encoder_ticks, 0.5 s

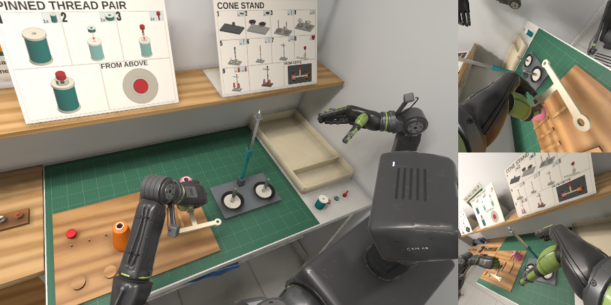R joints 26 51 37 126 98 -93 72, 358 -284 1183, 16 89 -42, 98 -18 0, 96, tips 15 -12 123, 21 106 124, 4 106 125, -13 107 122, -28 104 102. L joints 48 43 -33 108 89 -87 -61, 453 153 944, 32 -7 -95, 24 97 1, 9, tips 15 -29 124, 16 -60 125, 7 -45 62, -10 -42 56, -22 -41 51. Torso joints 380. Base. Camera 43 415 1681, 53 -48 -70, -56 -81 14
2341,2626,2470,3486,3161,995,2864,96,15,-12,123,21,106,124,4,106,125,-13,107,122,-28,104,102,2598,2535,1676,3279,3062,1058,1353,9,15,-29,124,16,-60,125,7,-45,62,-10,-42,56,-22,-41,51,380,0,0,2048

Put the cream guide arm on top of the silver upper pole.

2340,2625,2471,3486,3162,995,2864,96,15,-12,123,21,106,124,4,106,125,-13,107,122,-28,104,102,2805,2378,1623,3166,3078,964,1446,0,17,-48,118,19,-42,118,7,-45,62,-11,-42,57,-21,-41,51,380,0,0,2048
